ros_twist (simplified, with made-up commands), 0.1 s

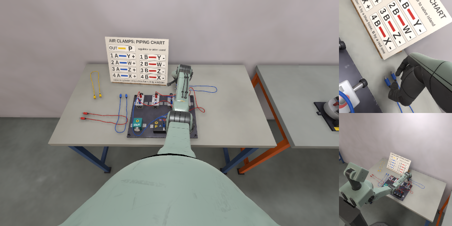R 858 -64 38, 7 -20 -98, 94 34 0, 11, tips 22 35 129, 23 78 131, 8 52 90, -13 49 79. Base. Head 0 56. Camera 101 0 811, 56 0 -83, 0 -100 0

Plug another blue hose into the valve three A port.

twist: {linear: {x: -0.004, y: 0.024, z: -0.079}, angular: {x: -0.18, y: -0.11, z: -0.04}}
gripper: {position: 0.011}
thumb: {thumb_x: 0.000, thumb_y: 0.000, thumb_z: 0.000}
index: {index_x: 0.000, index_y: 0.000, index_z: 0.000}
middle: {middle_x: 0.000, middle_y: 0.000, middle_z: 0.000}
ring: {ring_x: 0.000, ring_y: 0.000, ring_z: 0.000}
cmd_vel: {linear: {x: 0.000, y: 0.000}, angular: {z: 0.00}}
head: {pan: 0.00, tilt: 0.00}
